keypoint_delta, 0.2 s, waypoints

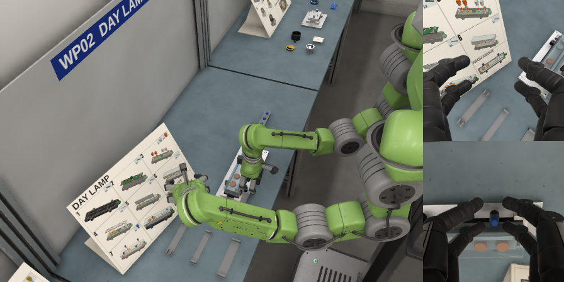R 90 1112 804, 0 100 0, -41 0 -91, 23, tips 18 -20 147, 18 19 146, -18 19 146, -18 -19 146. L -124 932 679, -20 65 74, 97 0 26, 60, tips 18 38 147, 18 -38 147, -18 -38 146, -18 38 146. Base. Camera 1172, -4 74 68, 100 5 0

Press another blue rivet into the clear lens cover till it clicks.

R509465548518500493486500504t500500500i500499500m500500500r500499501 L501500500503500500495500498t500500500i500500500m500500500r500500500 B500500500
